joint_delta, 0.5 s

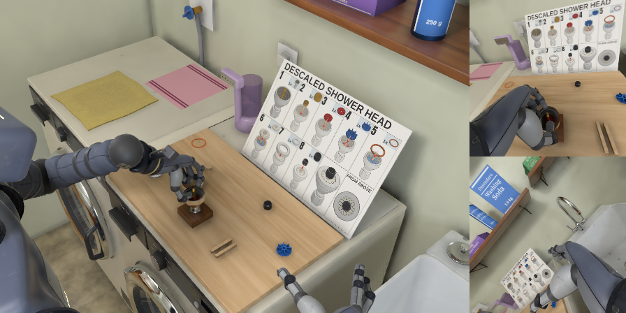R joints 16 23 34 140 63 -82 82, 457 -273 316, 50 86 -10, 86 -51 -7, 96, tips 15 -12 123, 21 106 124, 4 106 125, -13 107 122, -28 104 102. L joints 29 42 -29 133 27 -94 84, 498 182 99, 20 -39 -90, -89 -46 0, 16, tips 17 -25 107, 17 -68 108, 6 -44 67, -10 -41 60, -21 -40 54. Torso joints 668. Camera 88 -569 930, 44 63 -64, 82 -57 0

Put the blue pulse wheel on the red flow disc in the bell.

R500500500501500500501500 L603390427406514510423510t499506499i499492500m500500506r500500504l500500504
